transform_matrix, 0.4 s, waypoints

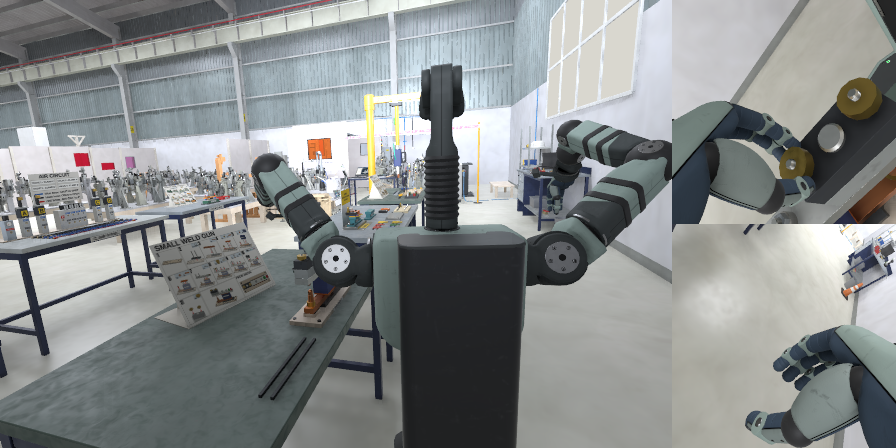R 507 -409 314, 1 -1 -100, 98 -20 1, 40, tips 12 13 104, 18 66 105, 4 66 105, -10 67 102. L 430 357 226, 1 0 -100, 21 98 0, 22, tips 12 -23 104, 20 -58 106, 6 -58 105, -8 -36 47. Base. Camera -652 105 518, 97 15 -19, 14 -99 -6
right matrix: 0.204 0.979 0.007 0.507 0.979 -0.204 -0.008 -0.409 -0.007 0.008 -1.000 0.314; gripper: 0.040; thumb: 0.012 0.013 0.104; index: 0.018 0.066 0.105; middle: 0.004 0.066 0.105; ring: -0.010 0.067 0.102
left matrix: -0.978 0.209 0.006 0.430 0.209 0.978 -0.003 0.357 -0.007 -0.002 -1.000 0.226; gripper: 0.022; thumb: 0.012 -0.023 0.104; index: 0.020 -0.058 0.106; middle: 0.006 -0.058 0.105; ring: -0.008 -0.036 0.047
base: 0.000 0.000 0.000

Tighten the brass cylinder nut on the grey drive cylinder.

right matrix: 0.204 0.979 0.006 0.507 0.979 -0.204 -0.010 -0.408 -0.008 0.008 -1.000 0.315; gripper: 0.041; thumb: 0.013 0.014 0.104; index: 0.017 0.066 0.105; ring: -0.010 0.066 0.102
left matrix: -0.972 0.235 0.005 0.430 0.235 0.972 -0.003 0.358 -0.006 -0.001 -1.000 0.224; gripper: 0.007; thumb: 0.013 -0.035 0.101; index: 0.019 -0.049 0.103; middle: 0.006 -0.050 0.103; ring: -0.008 -0.035 0.048
